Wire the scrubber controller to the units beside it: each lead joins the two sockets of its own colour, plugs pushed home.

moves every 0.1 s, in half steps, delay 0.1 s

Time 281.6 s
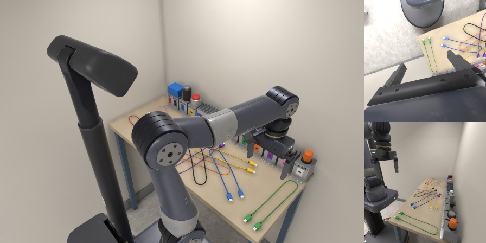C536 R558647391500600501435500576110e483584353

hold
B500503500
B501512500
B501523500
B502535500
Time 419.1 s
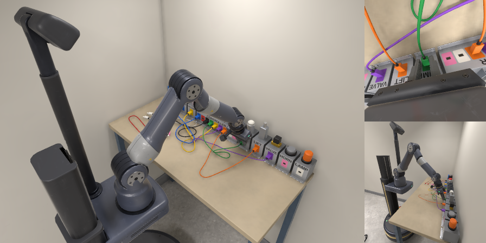C536 R571718499532590529431501572023e498608451

R483470493500506500500
R469462495500516500500
R451464505500530500509
R436474518500542500500
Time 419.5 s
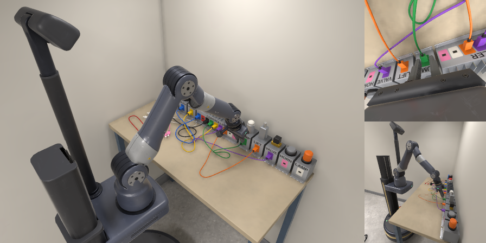C536 R564711499535590525440500580028e491602450

R429484528500550500500
R427488529500556500500
R427490529500558500500
R433492527500560500500
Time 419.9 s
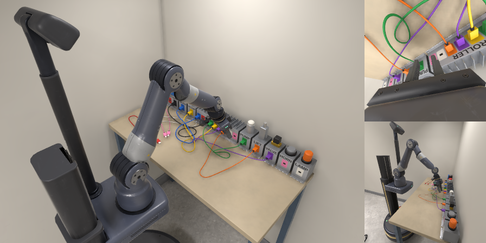C536 R549708506542590510475501597032e480599456

R439494524500562500500
R438496523500562500500
R435498523502562499500
R433500524502562499500
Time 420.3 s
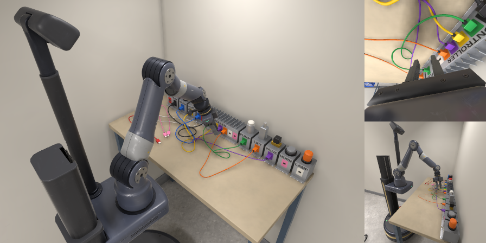C536 R535708511542590490521501598032e474601464

R430500527500562500500
R424502529500562500500
R420504530502560499500
R417506533502560499500
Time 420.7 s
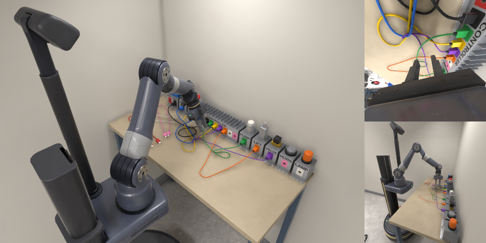C536 R519708518534590473562500579032e470605473

R413508534501562502500
R408510535501562502500
R405512538502560499500
R401512542502560499500
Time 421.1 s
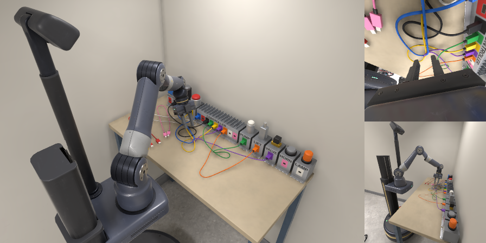C536 R499711526519590461590500544032e465612482

R402514543500560500500
R410514539500554500500
R424512532501544502500
R449506521503530500500
